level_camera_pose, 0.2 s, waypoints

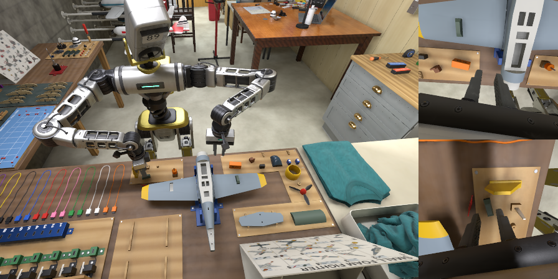R -308 795 549, 0 100 0, -31 0 95, 30. L 44 673 563, 0 100 0, -100 0 5, 24. Base. Camera 851, 0 72 69, 100 0 0
R423699387500600500469500595030 L511668391500600500400500505024 B500500500

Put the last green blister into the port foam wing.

R423703387500600499469501595030 L511668391500600501400500505024
